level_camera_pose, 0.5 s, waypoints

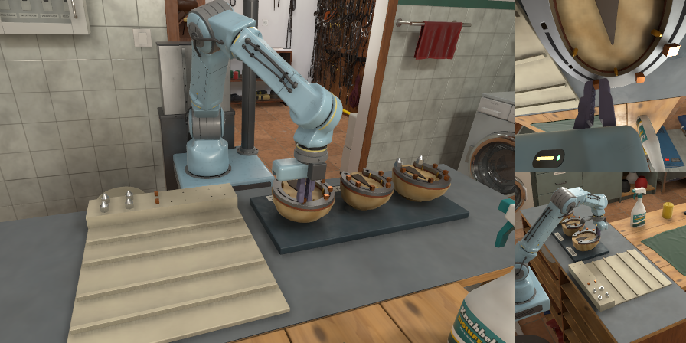R 120 369 647, 0 100 0, 95 0 32, 8. Base. Camera 486, 1 44 90, 100 -3 0
R530592412500600500595500532008 B500500500

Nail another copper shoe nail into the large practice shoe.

R530592412500600500595500532023
